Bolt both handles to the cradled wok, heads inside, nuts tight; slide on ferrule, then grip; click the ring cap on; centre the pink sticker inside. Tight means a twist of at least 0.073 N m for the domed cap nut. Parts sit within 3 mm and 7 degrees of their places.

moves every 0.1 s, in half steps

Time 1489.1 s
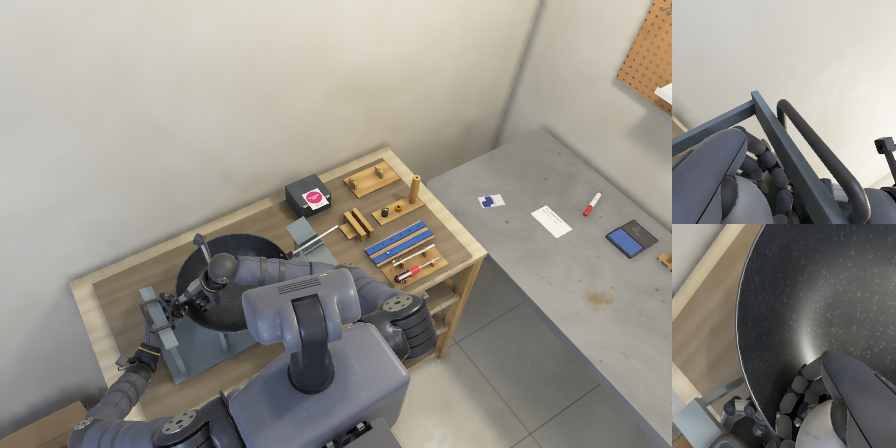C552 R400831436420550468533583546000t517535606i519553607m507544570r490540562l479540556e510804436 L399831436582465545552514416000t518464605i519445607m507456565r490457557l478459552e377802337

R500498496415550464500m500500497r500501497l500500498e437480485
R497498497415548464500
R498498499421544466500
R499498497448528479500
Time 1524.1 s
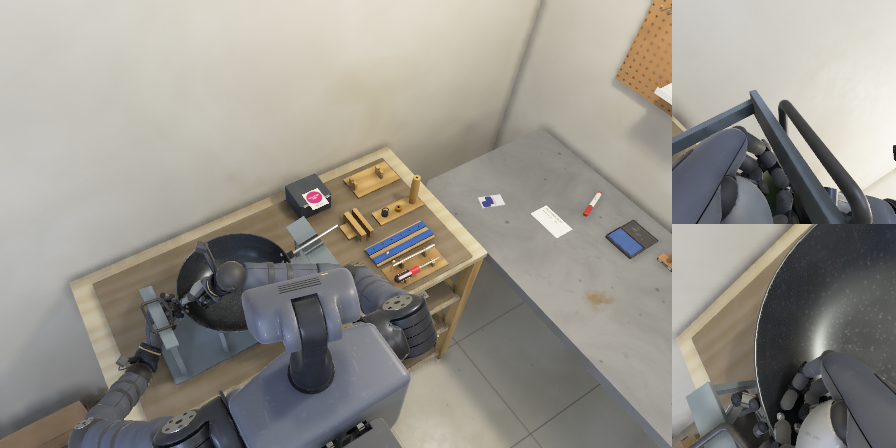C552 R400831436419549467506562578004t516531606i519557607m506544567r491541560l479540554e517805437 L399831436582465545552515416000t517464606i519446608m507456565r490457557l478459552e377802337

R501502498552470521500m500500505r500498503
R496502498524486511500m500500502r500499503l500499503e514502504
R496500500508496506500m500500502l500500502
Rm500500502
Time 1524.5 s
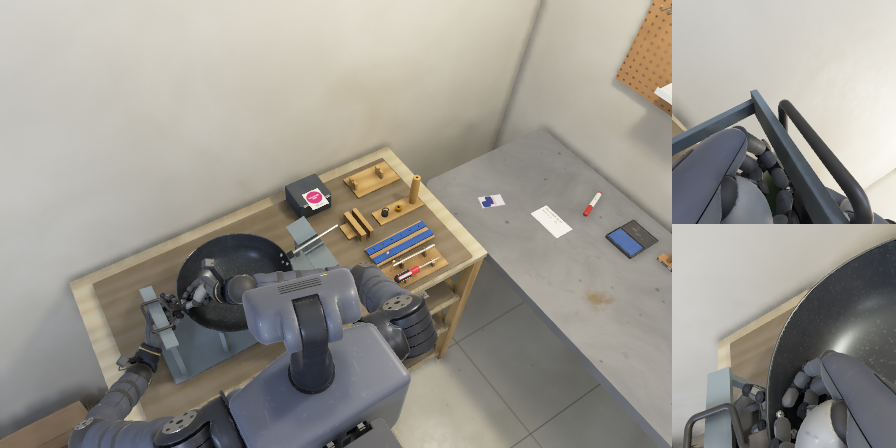C552 R400831436419548468487540591003t517533606i518560608m506543572r491539564l479539558e522806438 L399831436582465545552514416000t517464606i519446607m507456565r490457557l478459552e377802337

Rr500501501l500500501
hold
Rt500504500i500496500r499501502l500500501
Rt500505500m500500501
Ri500495500
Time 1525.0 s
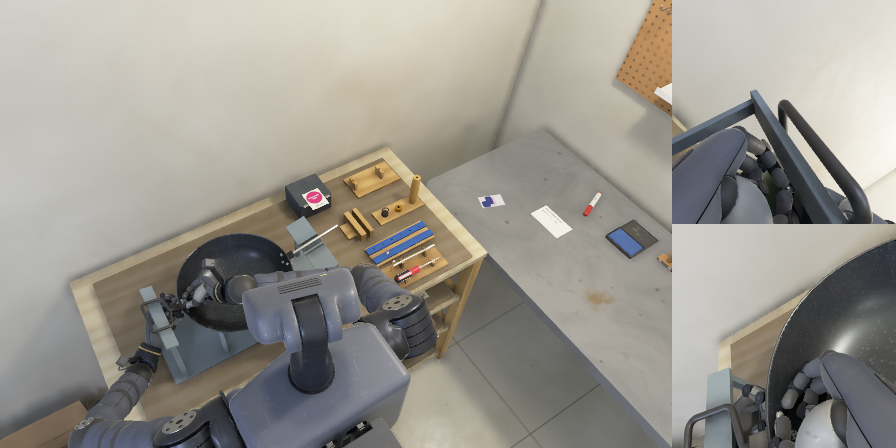C552 R400831436418548468488540591000t517535606i518557608m506543574r490540566l479539559e522806438 L399831436582465545552514416000t517464606i519446607m507456565r490457557l478459552e377802337

Rt500498500i500496500
Ri501496500
Rt501498500i500500501
Rt500502499i500499499m500500499r500500499
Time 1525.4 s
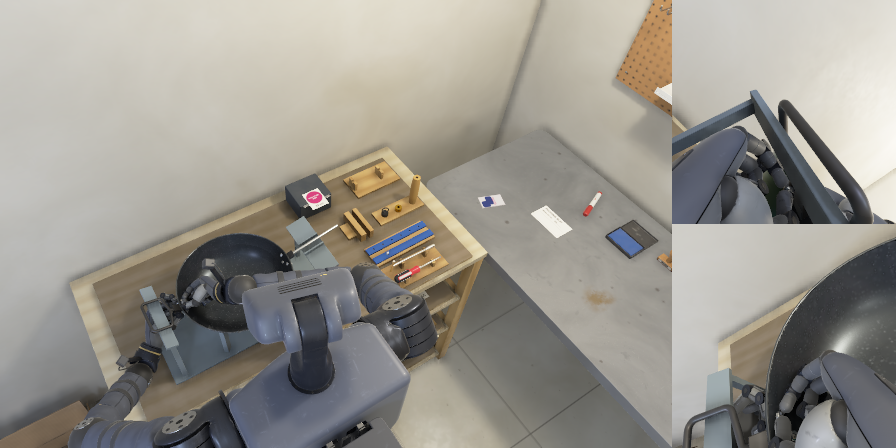C552 R400831436418548468488540591000t517534606i519553607m506543574r490541566l479539559e522806438 L399831436582465545552514416000t517464606i519446607m507456565r490457557l478459552e377802337

Rt500504499i500499499m500500497r500500497l501501498
hold
Rt501504499i501497499m500500497r500500497l501500497
Rm500500497r500500497l500500498
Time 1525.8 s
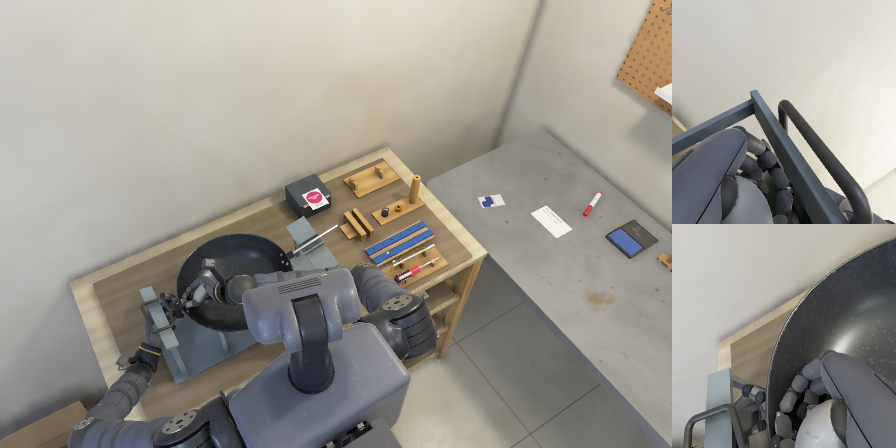C552 R400831436418548468488540591000t517536606i519554607m507543571r490541563l479539557e522806438 L399831436582465545552514416000t517464606i519446607m507456565r490457557l478459552e377802337

Rm500500497l500500498
R498500499495504498500m500500497r500501498l500501498
R498500499465520484500
R499500497434538472500e451490496
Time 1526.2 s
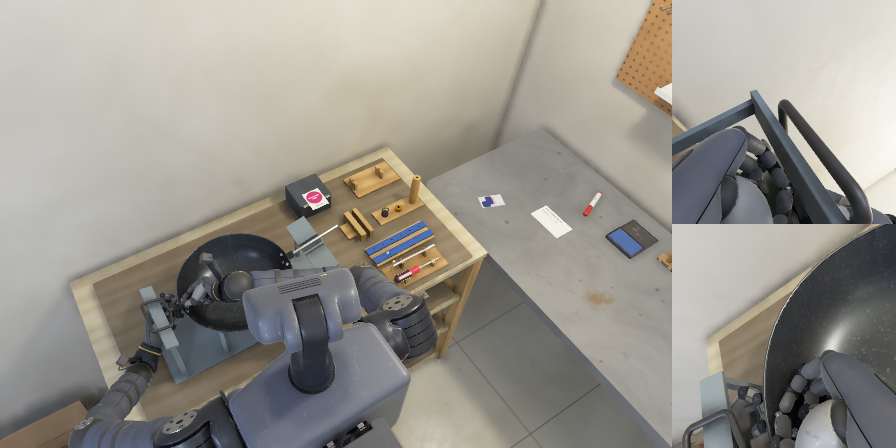C552 R400831436419548468500556583000t517536606i520553607m507543567r490541560l479540554e519806437 L399831436582465545552514416000t517464606i519446607m507456565r490457557l478459552e377802337

R499498497419546466500
R499498497417548465500
R499498497415548464500
R499498497415548464500e439480485
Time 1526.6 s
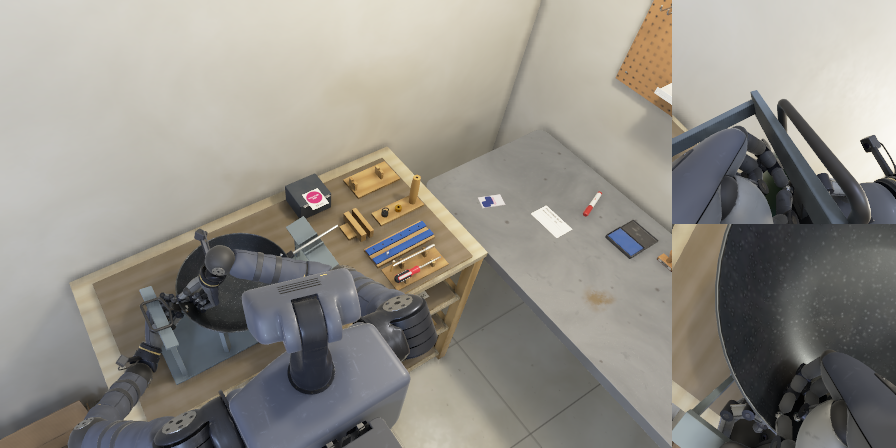C552 R400831435419549466540587529000t516535606i520553607m507543567r490541560l479540554e507804434 L399831437582465545552514416000t517464605i519445608m507456565r490457557l478459552e377802337

R499498497415548464500
R498498499421546466500
R498498499451528478500
R500500500482510492500
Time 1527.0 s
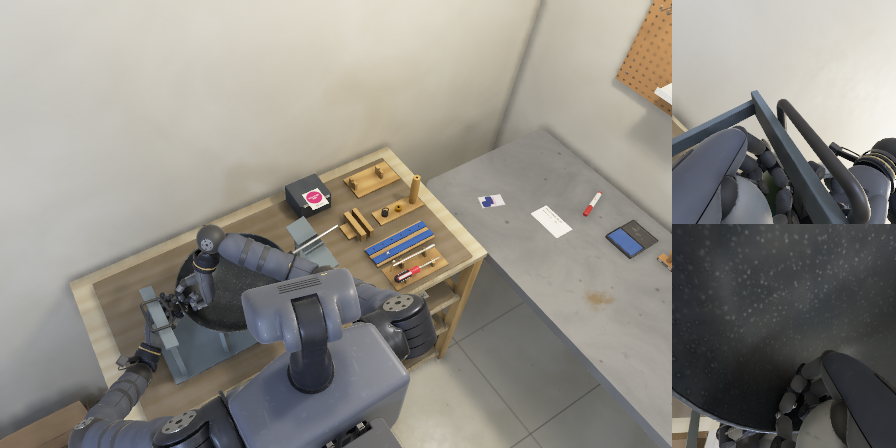C552 R400830435420549465558578478000t516535607i520553607m507543567r490541560l479540554e497800432 L399831437582465545552514416000t517464605i519445608m507456565r490457557l478459552e377802337

R500500500
hold
Rt503505498m500501499r500501499l500500499
R499502502505498502500t502503498i500498500r500500499
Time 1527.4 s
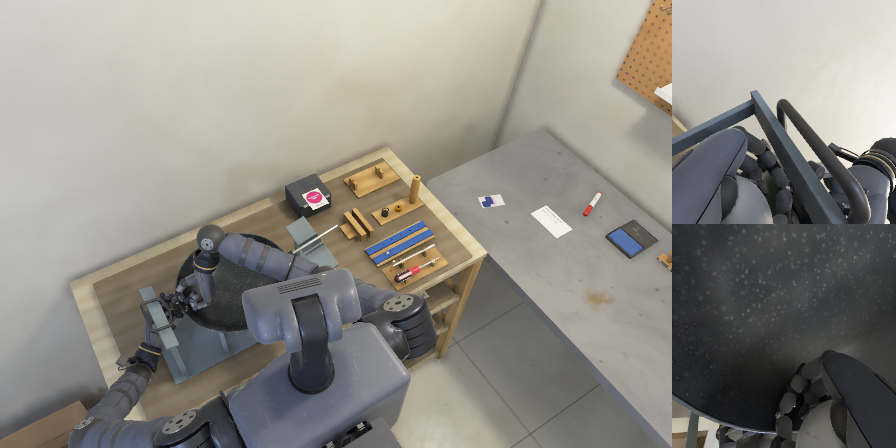C552 R400830435420549465558579477000t516536607i520553607m507544567r490542560l478540554e497800431 L399831437582465545552514416000t517464605i519445608m507456565r490457557l478459552e377802337

R501502503530484511500t501501499i500499500m500499500l501500500
R503502503559468524500t500499500i500501500m500499501r500500501l500500501
R503502503576456532500t500498500i500503500r500500501
R504502502579452534500t500496500i500504500e556512521
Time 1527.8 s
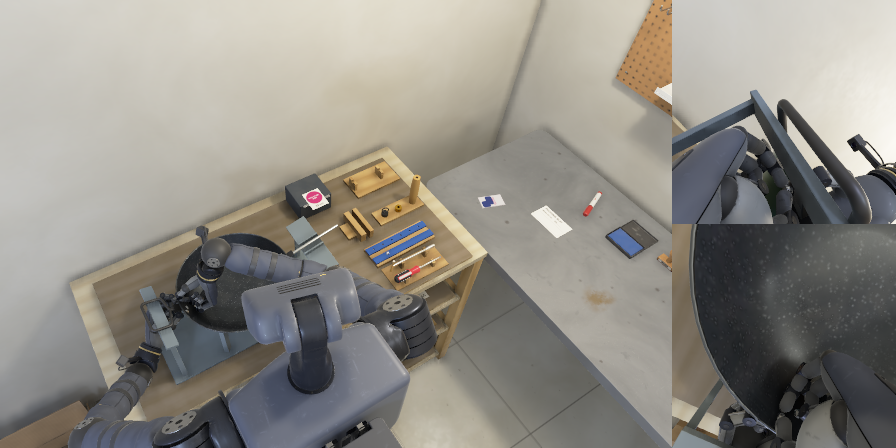C552 R400831435420549466541587528000t516534606i520555607m507543567r490542560l478540554e504803433 L399831436582465545552515416000t517464605i519445608m507456565r490457557l478459552e377802337

R504500502581454534500
R501500503583454535500i500502500 L502498501
R501500503583452535500t500501500i499503500m500500503r500500502l500500502e560508514
R502498501576456532500t501502500m500500504r500499503
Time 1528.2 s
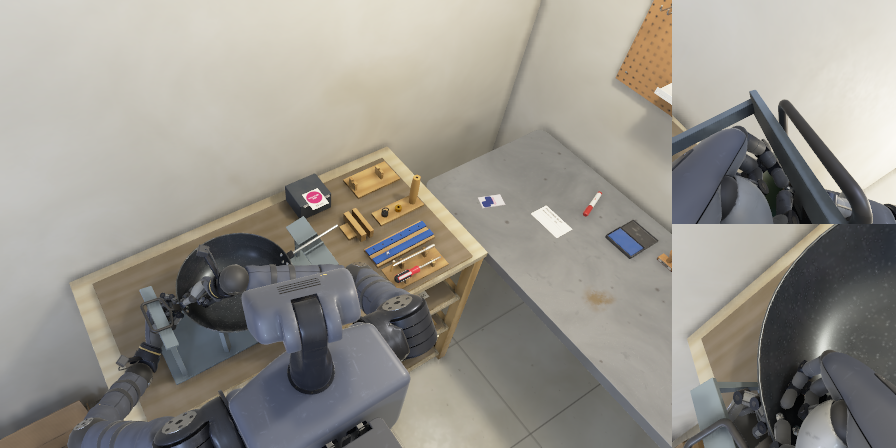C552 R400831436419549467501556583004t516532606i519558607m507543569r490541562l478540556e517805437 L399830436582465545552515416000t517464606i519446607m507456565r490457557l478459552e377802337

R500500500552470521500t501502500
R496502498526486512500i499501501m500500503r500500502l501500501
Rr500500502l501500501
R498502499502500501500
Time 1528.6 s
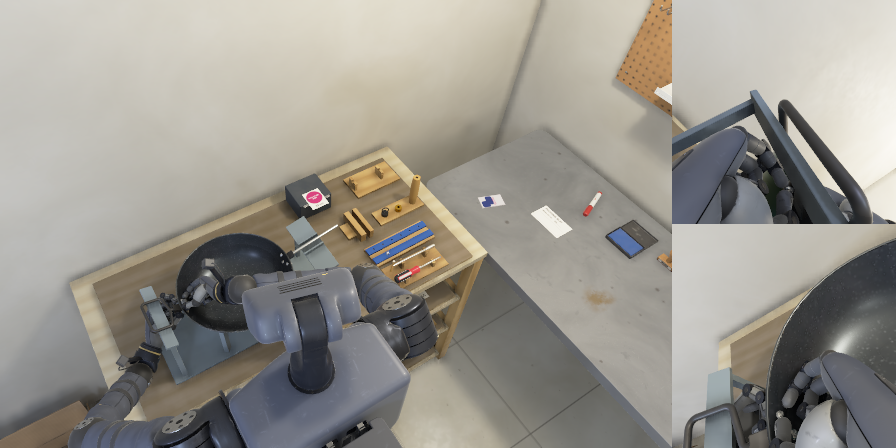C552 R400831436419548468488540591002t517534606i518560607m507543573r490541564l479540557e522806437 L399831436582465545552514416000t517464606i519446607m507456565r490457557l478459552e377802337

Ri500501500l500499501
hold
Rt501504501i500497501m500501502r500500501l500499502
Ri500496501
Ri500496500
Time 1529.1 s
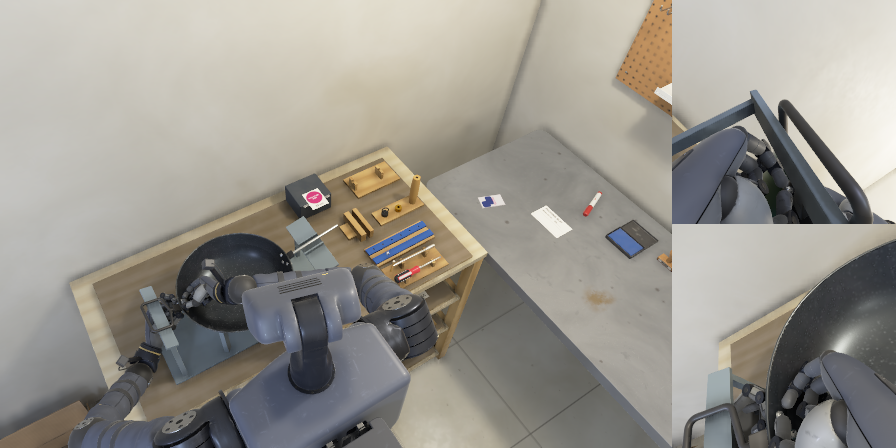C552 R400831436419548468487540591000t517536607i518558608m507543574r490541566l478539559e522806437 L399831436582465545552514416000t517464605i519446607m507456565r490457557l478459552e377802337

R498500499t500498500i501495500
Ri501495500
Ri501495500
Rt500502499i500500499m500500499
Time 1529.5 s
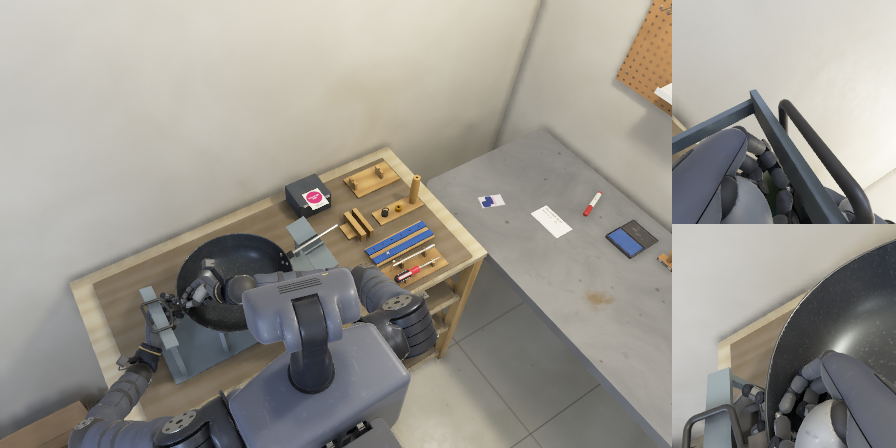C552 R400831436419548468488540591000t517534607i519553608m507544575r490541566l478539559e522806437 L399831436582465545552514416000t517464606i519446607m507456565r490457557l478459552e377802337

Rt501505498i500500498m500500497r500500497l501501498
hold
Rt500505499i500497499m500500497r500500497l501500497
Rm500500497r500500497l500500498
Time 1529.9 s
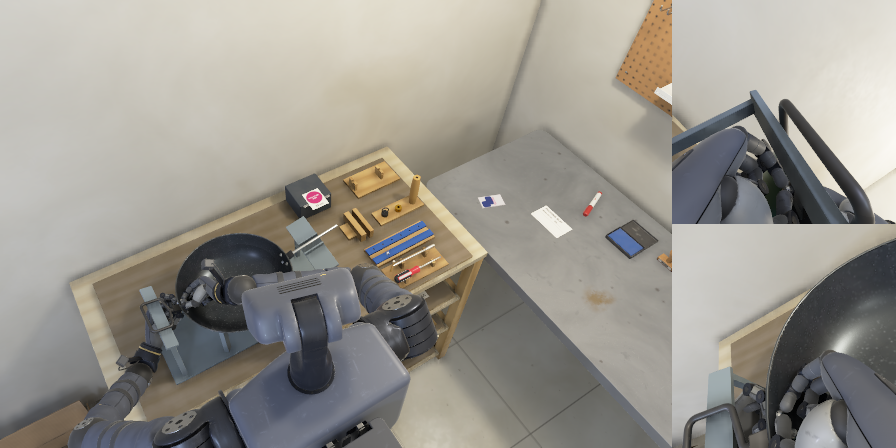C552 R400831436419548468488540591000t517536606i519554607m507544571r490541563l479540557e521806437 L399831436582465545552514416000t517464605i519446607m507456565r490457557l478459552e377802337

hold
R500500500493504497500t501504498m500500497r500501498l500500498
R500500500465520486500e476492500
R500500500435538473500
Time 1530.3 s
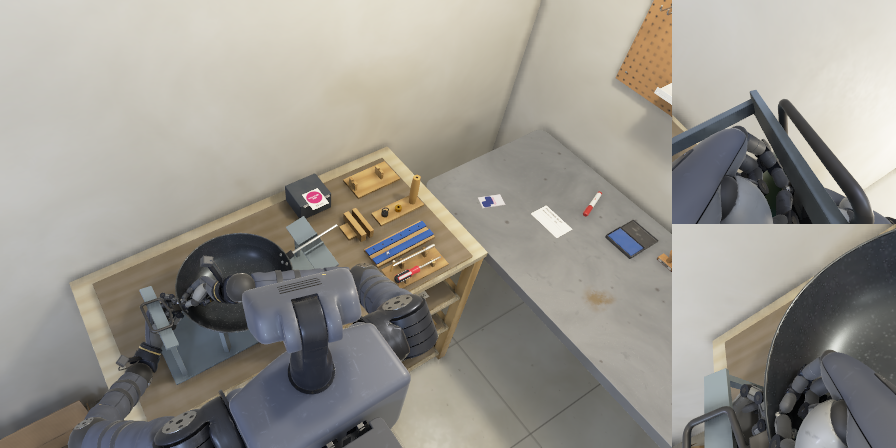C552 R400831436419548467495550586000t517536606i519553608m507544568r490541560l479540555e520806437 L399831436582465545552514416000t517464605i519445607m507456565r490457557l478459552e377802337

R499500497419548466500t501505498i501496498m500500498r500501498l500501499
R500500496415548464500e437488489
R499498497415548464500
R498496499415548464500
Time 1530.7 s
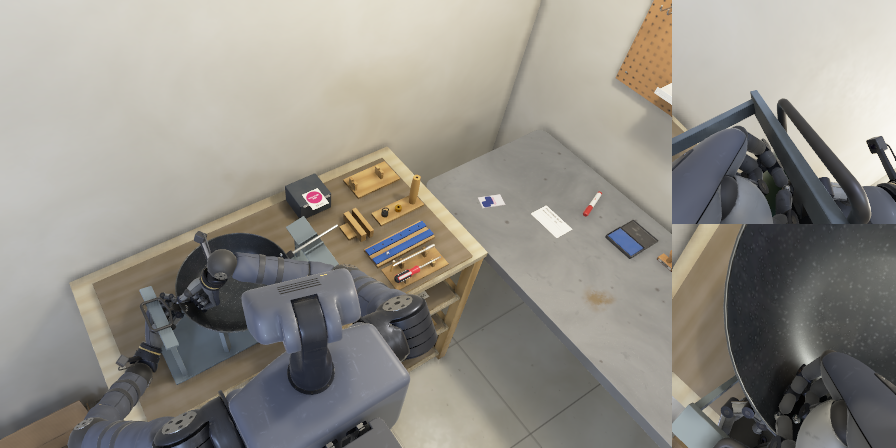C552 R400831435419549467536585537000t516535607i519552607m507544566r490542559l478541554e507804435 L399831437582465545552514416000t517463605i519445608m507456565r490457557l478459552e377802337

R499496497415548464500
R499498497423546467500
R498498499450528480500
Ri500498499
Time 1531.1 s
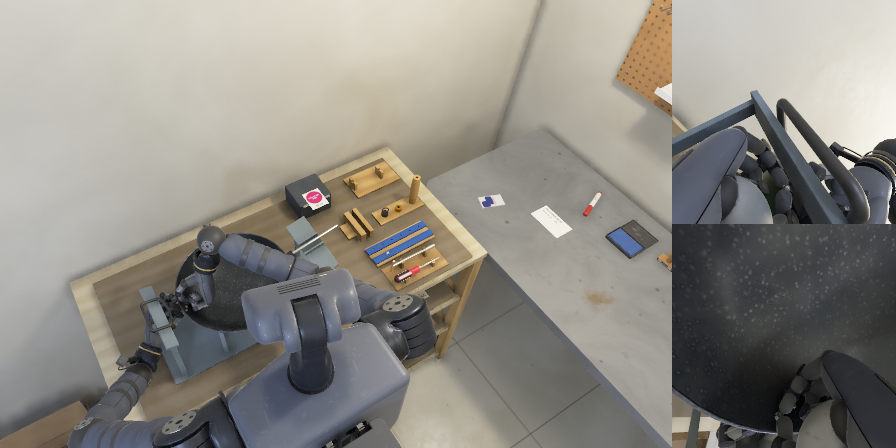C552 R400830435420549465557579479000t515535607i520552607m507544566r490542559l478541554e497801431 L399831437582465545552514416000t517463605i519445608m507456565r490457557l478459552e377802337

R500500500496502498500
hold
hold
R501502503531484514500t503504498i500499500e521502512
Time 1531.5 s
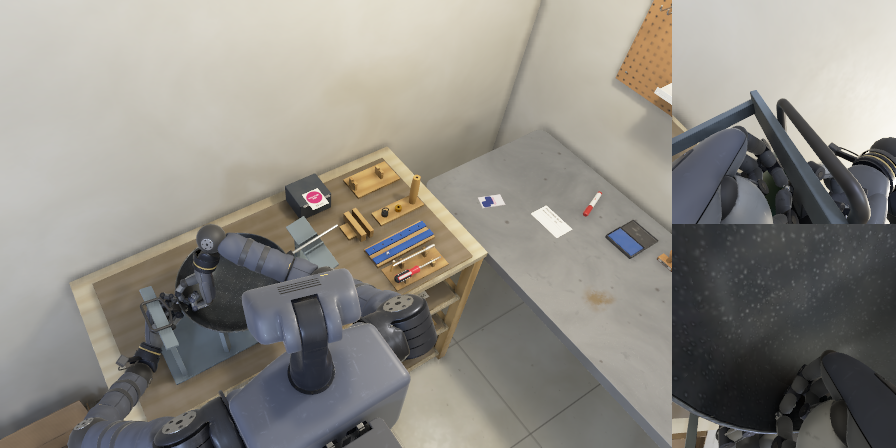C552 R400830435420549465558578477000t515536607i519552607m507544566r490542559l478541554e497801431 L399831436582465545552514416000t517463605i519445608m507456565r490457557l478459552e377802337

R502502505563466526500t501501499
R503502503576456532500t500499500i500501500
R504502502579452534500t500498500i500502500
R504502502583452535500t500497500i500504500
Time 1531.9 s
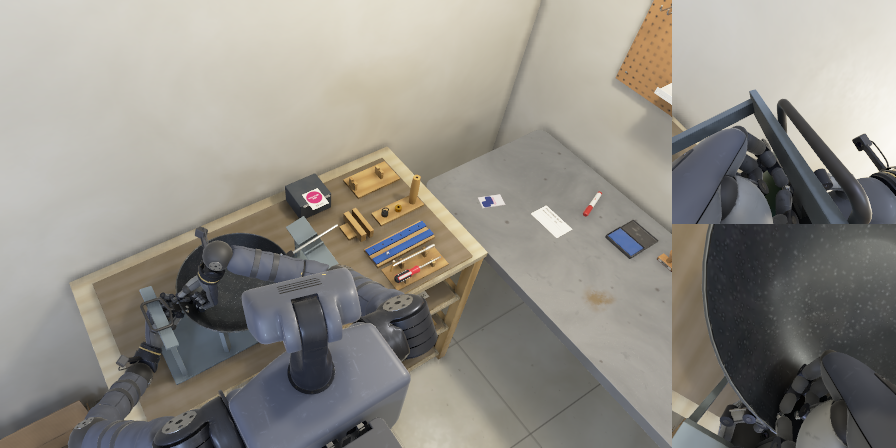C552 R400831436420549466537586536000t516534607i519553607m507544566r490542559l478541554e507803434 L399830436582465545552515416000t517464605i519445608m507456565r490457557l478459552e377802337

R501500503583454535500t500496500e562510519
R501500503581454534500
R501498503577456533500
R501500498552470521500t500501500i499503500m500500502r500499502l500500501
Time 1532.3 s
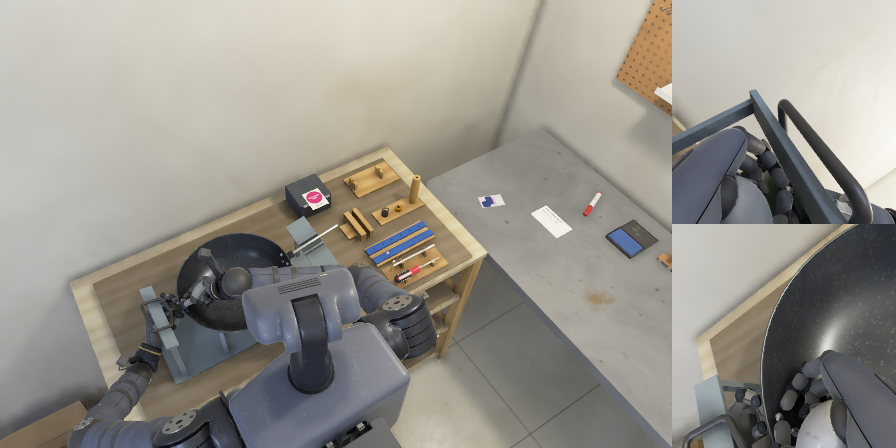C552 R400831436419548468496551586004t516530607i519557607m507544566r490542559l478541554e520806437 L399831436582465545552514416000t517464606i519446608m507456565r490457557l478459552e377802336

R497502497524486511500t501502500m500500504r500498503l500500502
R496500498509494504500t501502500i499503500
Rr500500502
Rl500499501
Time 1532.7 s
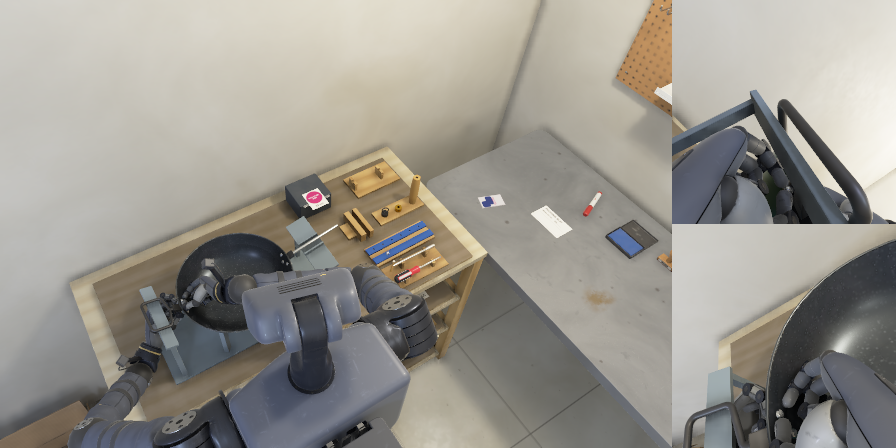C552 R400831436419548467487540591004t516533606i518560607m507544570r490541562l478541556e522806437 L399831436582465545552514416000t517464606i519446608m507456565r490457557l478459552e377802337

hold
Rt501504501i500497501m499500504r500500504l501499504
Rt501505500i500496501
Ri501496500
Rt501498500i501495500
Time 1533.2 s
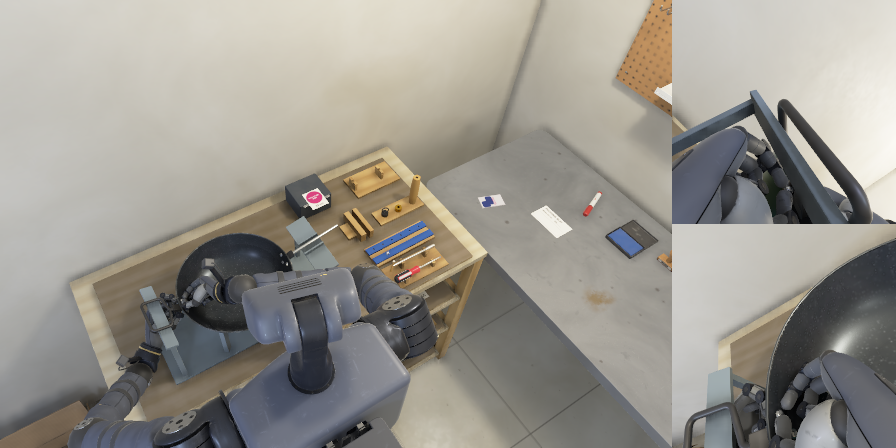C552 R400831436419548467487540591000t517536607i518557608m506544573r490541566l479539560e522806437 L399831436582465545552514416000t517464605i519445608m507456565r490457557l478459552e377802337

R497502501i501495500m500500501
Ri500495500
R498500499494504499500t501502499i500500499
R499498497465520486500t500505498i500499498m500500498r500500498l500500498e476492500
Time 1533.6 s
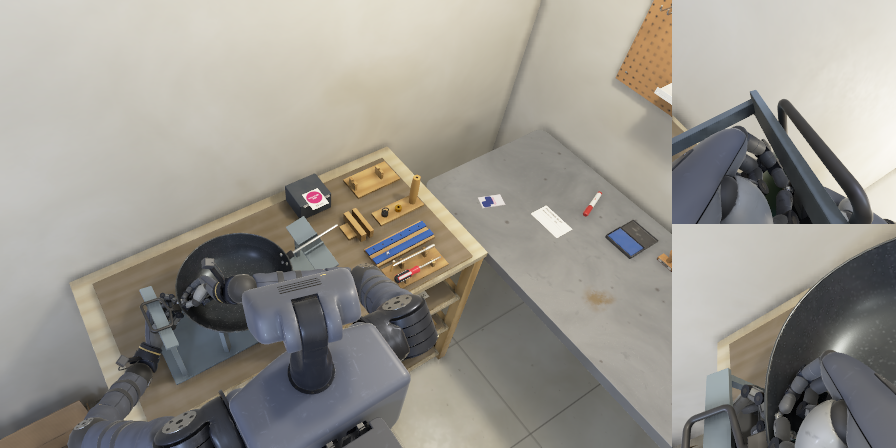C552 R400831436418548468489542590000t518534606i519553608m506544574r490541566l479539560e521807437 L399831436582465545552514416000t517464605i519446607m507456565r490457557l478459552e377802337

R500500496434538472500m500500497r500500497
R500498496419546466500m500500497l500500497e440486493
R500498496415548464500i500498500m500500497r499500497
R499496497417548465500t502504499m500500497r499500497l500500498
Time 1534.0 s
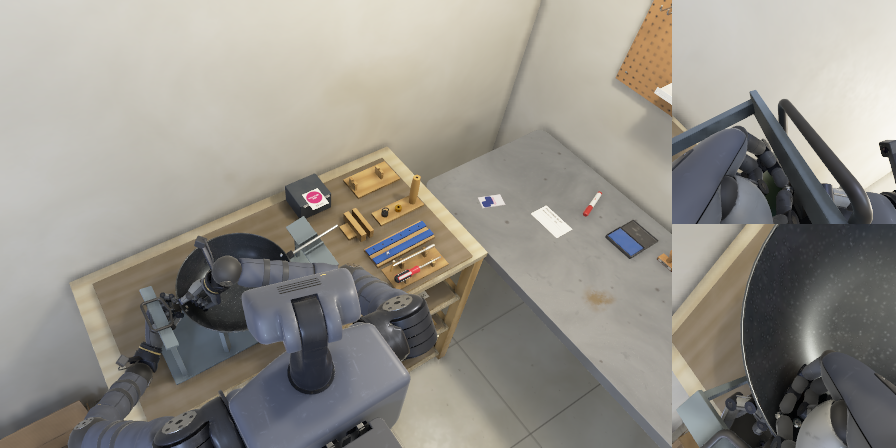C552 R400831435419548467527581553000t516535606i519552606m506544571r490541563l479539557e510804435 L399831437582465545552514416000t517464605i519445608m507456565r490457557l478459552e377802337

R499496497417548465500m500500497r500500497l500500498
R498496499415550464500m500500497r500501498l500501498e441480484
R498498499421546466500r500501498
R498498499450528480500l500501499
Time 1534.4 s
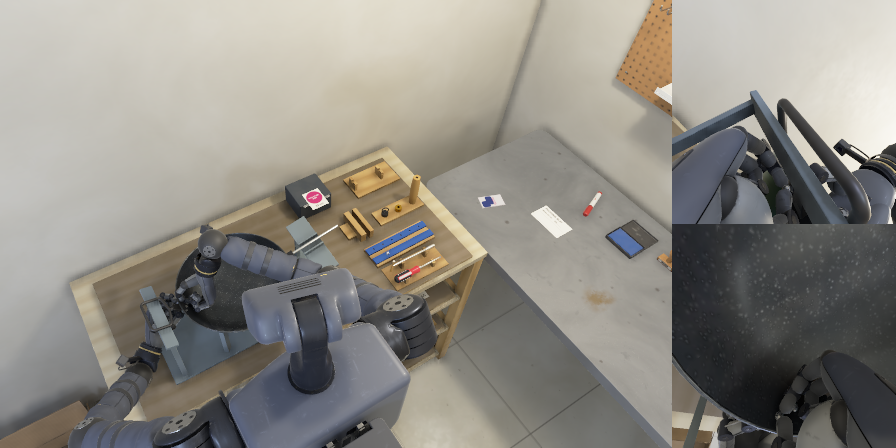C552 R400830435420549466556582486000t515535606i519552607m506544567r490541560l478540554e499801432 L399831437582465545552514416000t517463605i519445608m507456565r490457557l478459552e377802337

hold
R500500500496502498500
hold
hold
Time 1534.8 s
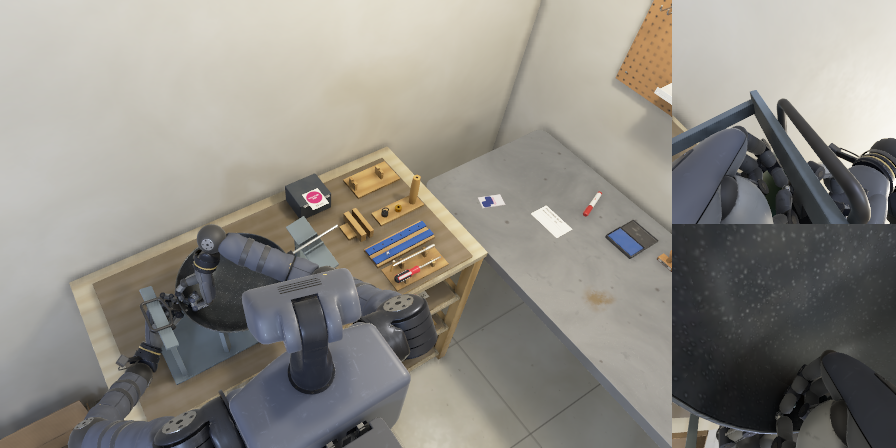C552 R400830435420549465558578477000t515535607i519552607m506544567r490541559l478541554e497801431 L399831436582465545552514416000t517463605i519445608m507456565r490457557l478459552e377802337

hold
R501502503531482514500
R503502503563464526500t502503499i500501500m500500501r500500501l501499501
R503500503576456532500t502500499i499505500m500500502r500500503l500500502e551512519
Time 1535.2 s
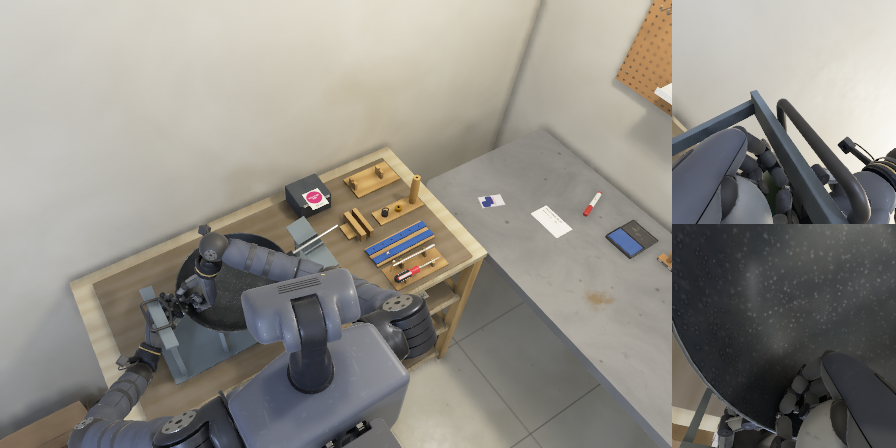C552 R400830435420549466548587511000t516535607i519553607m506544567r490541560l478540554e501802432 L399831437582465545552514416000t517463605i519445608m507456565r490457557l478459552e377802337

R503500503579454534500t502498500i499508501m500498505r500500504l501498503
R503502503581454534500t501498500r500500504l501498503
R503502503583454535500t501498500m500499504r500500502l501499503e562512517
R502500501583452535500r500500502
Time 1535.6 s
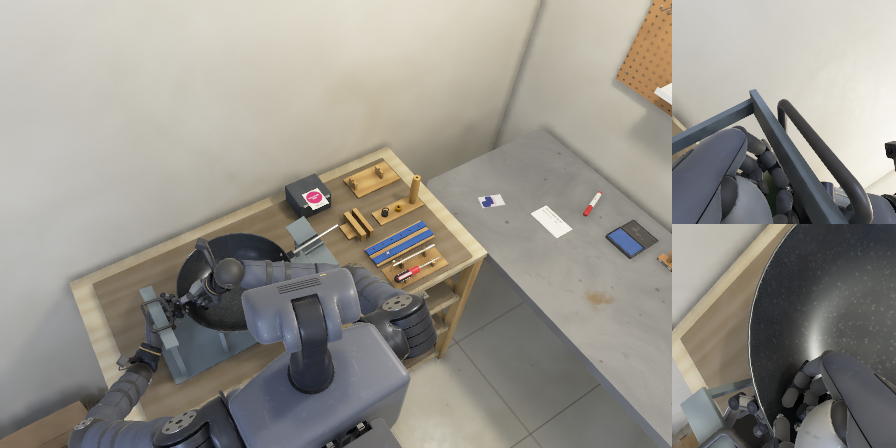C552 R400831436419548467511568572003t518533607i518560608m506542572r490541564l479539558e514805436 L399831436582465545552514416000t517464606i519446607m507456565r490457557l478459552e377802337

R502498501577456533500m500501501
R500500500552470521500m500501501l500500501
R496502498524486511500t500501500m500501501r500499501
R496500498508496506500
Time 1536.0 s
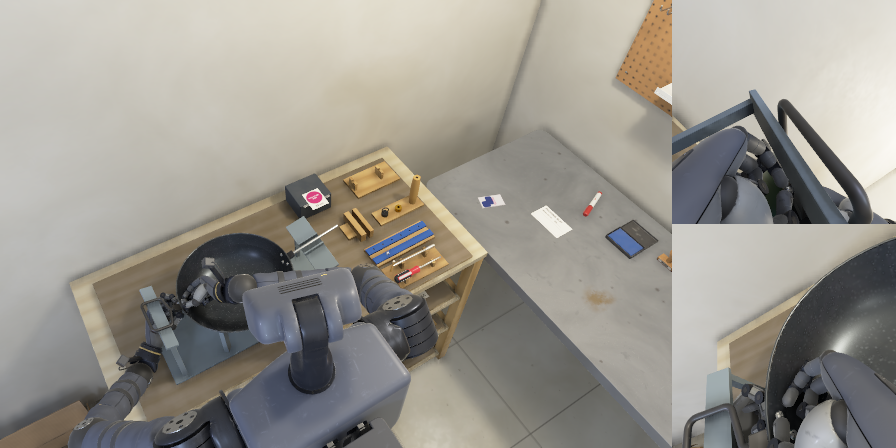C552 R400831436419548467488541590003t518533606i518561608m506543574r490541566l479539559e522807437 L399831436582465545552514416000t517464606i519446607m507456565r490457557l478459552e377802336

hold
hold
R498500499498500499500
Rt499500500
hold
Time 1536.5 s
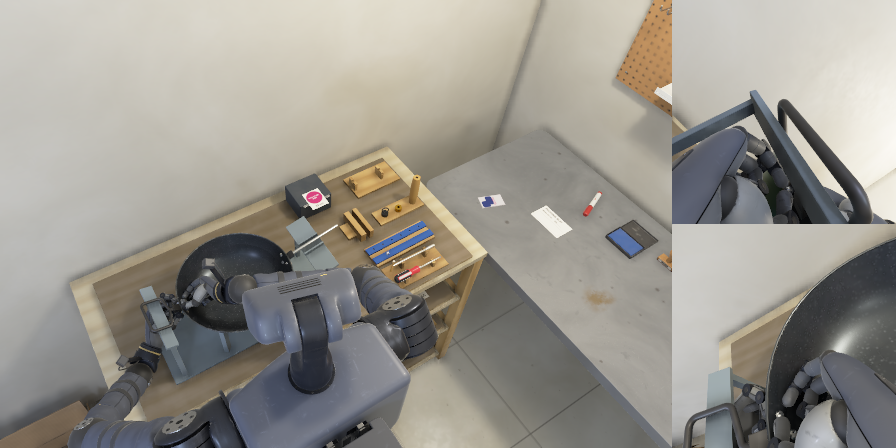C552 R400831436419548467487541591003t518534606i518561608m506543574r490540566l479539559e522807437 L399831436582465545552514416000t517464606i519446607m507456565r490457557l478459552e377802336

Rt499503500i500496500
Rt500504500
Ri500495500
Rt501498500i501495500
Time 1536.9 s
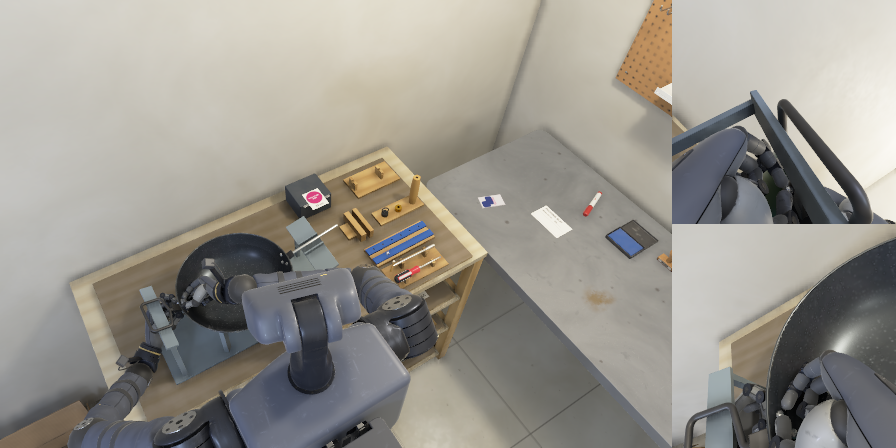C552 R400831436419548467487541590000t517536606i519557608m506543574r490540566l479539559e522807437 L399831436582465545552514416000t517464605i519446607m507456565r490457557l478459552e377802337

hold
Ri500496500
R500500500t500501499i500500499
Rt500504498i500498498m500500498r500500498l500501498
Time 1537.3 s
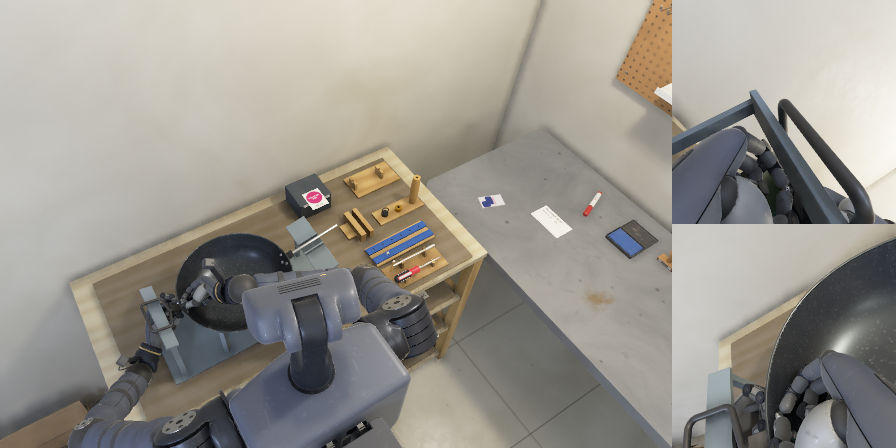C552 R400831436419548467487541590000t518534606i519553607m506543574r490540566l479539559e522807437 L399831436582465545552514416000t517464606i519446607m507456565r490457557l478459552e377802337

Rt501506498i501497498m500500497r500500497l501500497
Rm500500497r500500497l501500497
Ri501495498m500500497r500500497l501501497
Rm500500497r500500497l501500497
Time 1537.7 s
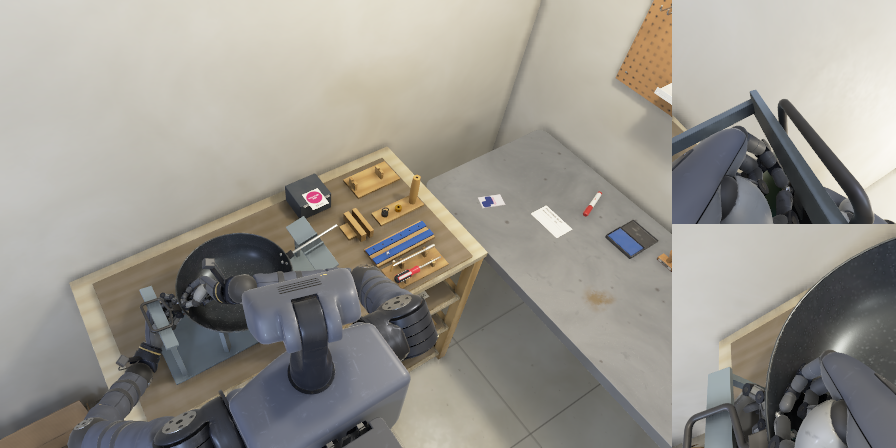C552 R400831436419548467487541590000t518535606i519554607m506543570r490540562l479539556e522807437 L399831436582465545552514416000t517464606i519446607m507456565r490457557l478459552e377802337

R500500500496502498500m500500497r500500497l500500498
R500500500476514489500m500500497r500500497l500500498e481492503
R499500497456526480500
R499500497444532477500t501506497m500500497r500501497l500501498
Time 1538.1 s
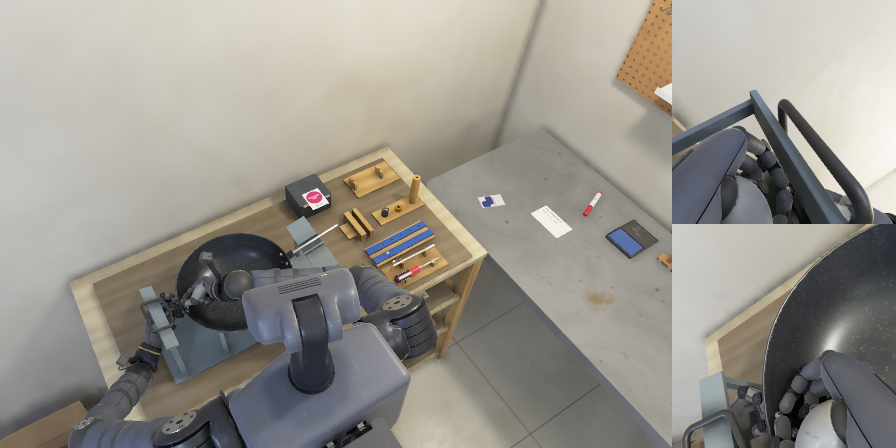C552 R400831436419548467500556583000t517535606i519553607m507543567r490540559l479540553e518806437 L399831437582465545552514416000t517464606i519446607m507456565r490457557l478459552e377802337

R499500497446530478500e460492495
R499498497467520485500
Rm500501498r499501499l500501499
hold
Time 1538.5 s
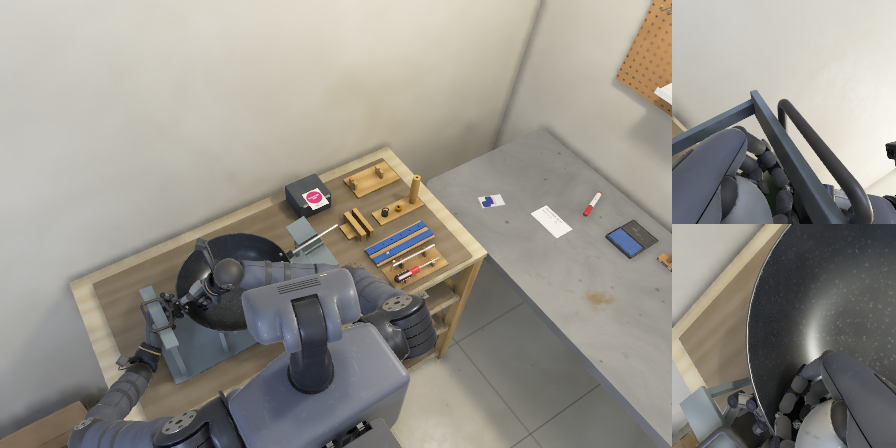C552 R400831436419549467518574565000t517535606i519553607m507544564r490541557l479541552e513805436 L399831437582465545552514416000t517464606i519445607m507456565r490457557l478459552e377802337

hold
R498500499475512491500i500497498m500501499r500502499
R498500499454526481500
R498500499445532475500
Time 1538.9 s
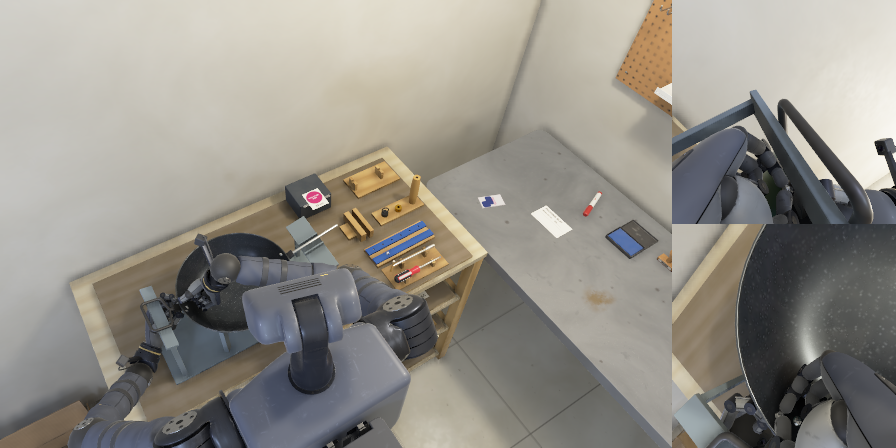C552 R400831435419548466528582550000t517535606i519553607m507545563r490543556l478541551e510805435 L399831437582465545552514416000t517464605i519445607m507456565r490457557l478459552e377802337

R498498499449530477500
R500498500467518485500
R500500500
R500500500498502499500
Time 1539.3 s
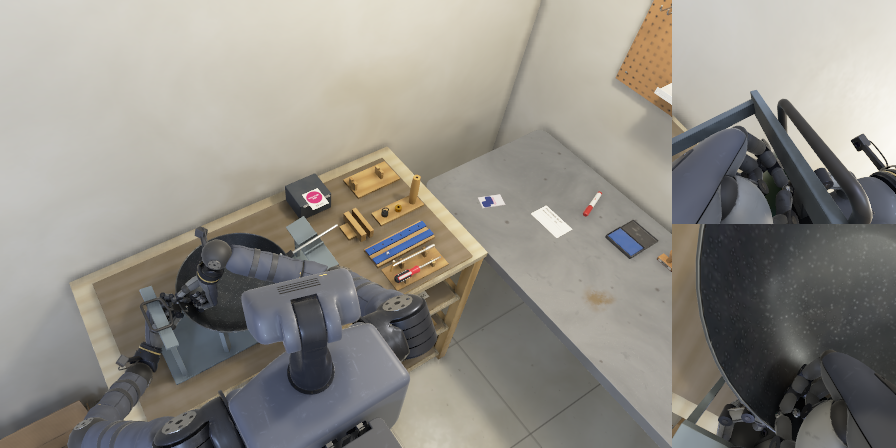C552 R400831435420549466543587524000t517535606i519553607m507545562r490543556l478541551e504803433 L399831437582465545552514416000t517464605i519445607m507456565r490457557l478459552e377802337

hold
hold
R499500502477514492500e487490499
R500500500454528481500
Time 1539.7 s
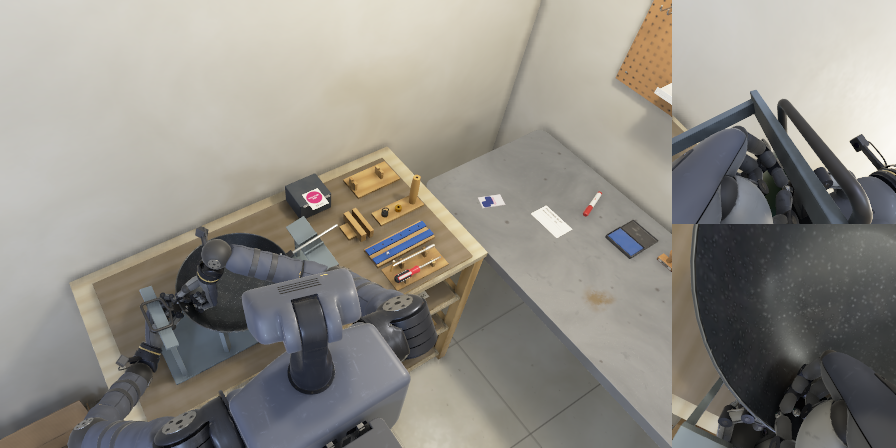C552 R400830435419549466546587517000t517535606i519553607m507545562r490543556l478541551e503803433 L399831437582465545552514416000t517464605i519445607m507456565r490457557l478459552e377802337

R500500500444532477500
R498500499448530479500
R499500502467518485500
hold
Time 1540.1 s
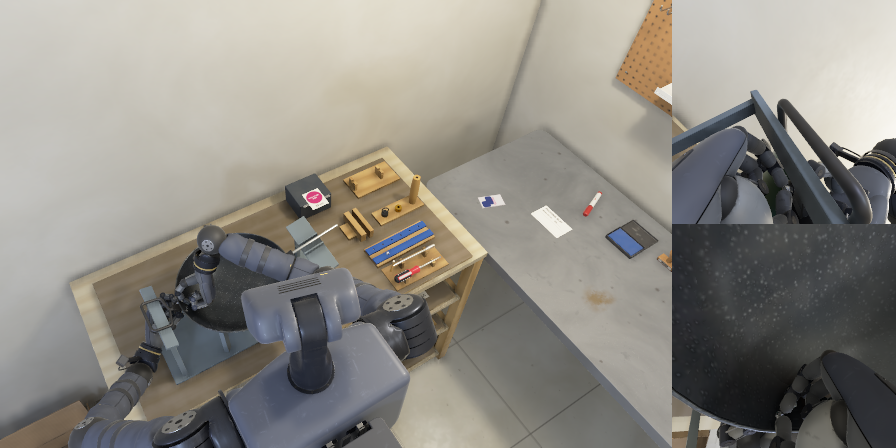C552 R400830435420548465557579478000t517535606i519553607m507545562r490543556l478541551e497801431 L399831437582465545552514416000t517464605i519445608m507456565r490457557l478459552e377802337

R500502500
hold
Rt501505498i500498500l500501500
R502502501504498502500
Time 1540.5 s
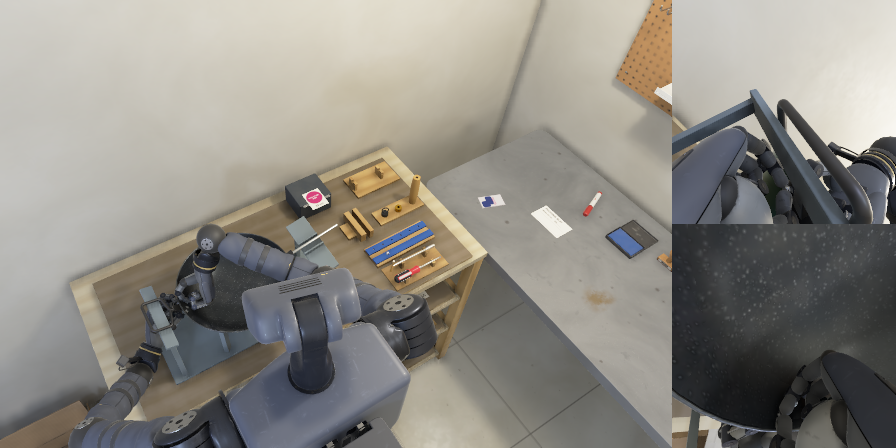C552 R400830435420548465557579477000t517536606i520550605m507545562r490543556l478542551e497800431 L399831436582465545552514416000t517464605i519445607m507456565r490457557l478459552e377802337

R502504501529484513500t501503499i500501501m500500502r500499502l500499501
R504504502559466524500t501500500i499507502m500499507r500499504l501498505
R505504502576456530500t501497501i499510503m500500507r500496507e553514519
R504504502582454533500i498510502m500499509r500498508
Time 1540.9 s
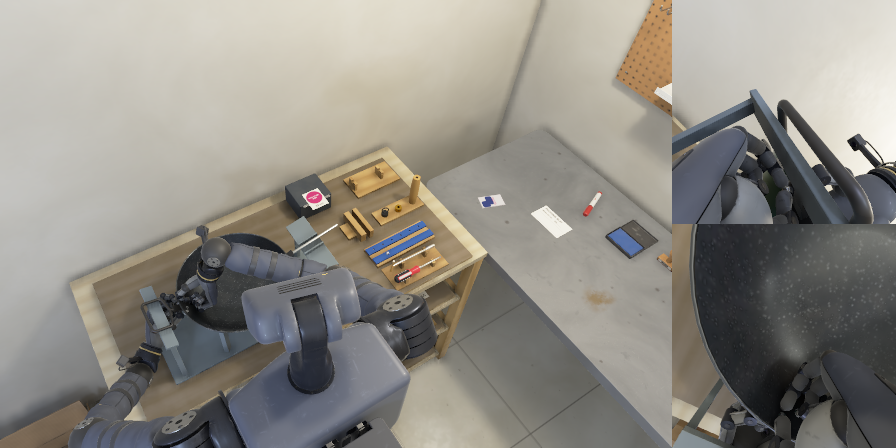C552 R400831436420549467541587528002t518534607i519558608m507544569r490540561l479540555e504803434 L399831436582465545552515416000t517464606i519446607m507456565r490457557l478459552e377802337

R504502502581452534500t500498500i499505501r500499505l500500502
R502500501581452534500m500500502r500501503l500500502e563512515
R501500503583452535500m500500501
R501500503577454533500r500500501l500500502
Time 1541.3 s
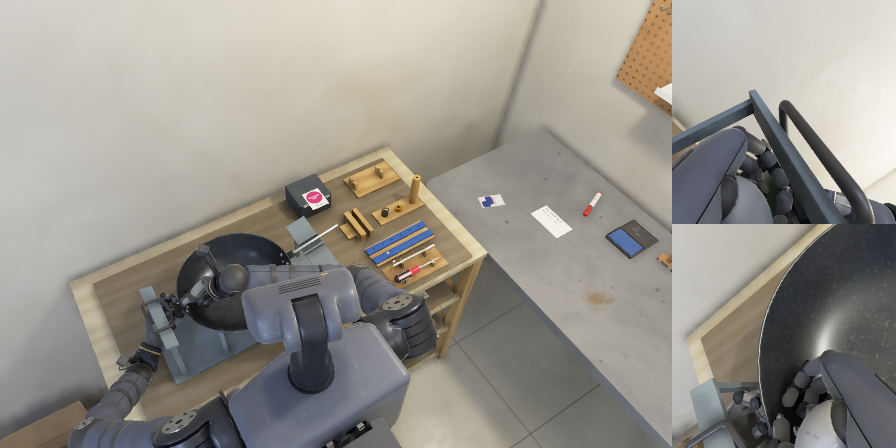C552 R400831436419549467501557582004t518533607i518561608m507544573r490541566l478540558e517805437 L399830436582465545552515416000t517464606i519446607m507456565r490457557l478459552e377802337

R501500498553470524500e537506506
R497502497526486512500
Rl501499501
R498500499502500501500
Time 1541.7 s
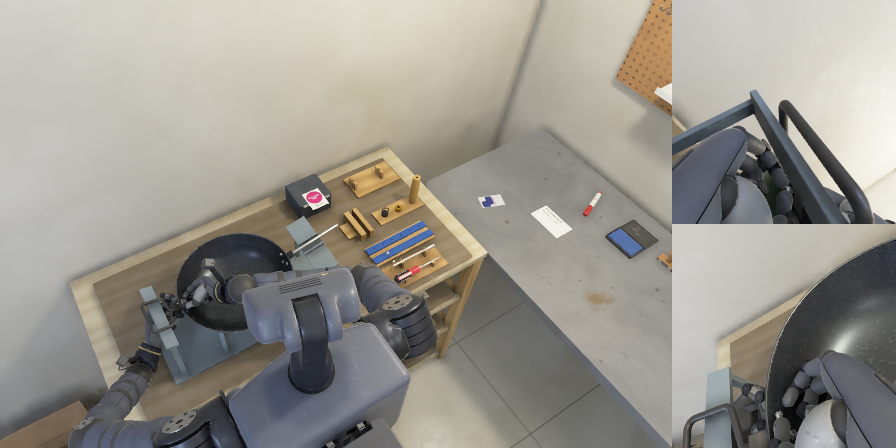C552 R400831436419548467488540591004t517533606i518561608m507544574r490540566l479539559e522806438 L399831436582465545552514416000t517464606i519446607m507456565r490457557l478459552e377802337

R498500499t500501500
hold
hold
Rt500504500i500496500
Ri501495500
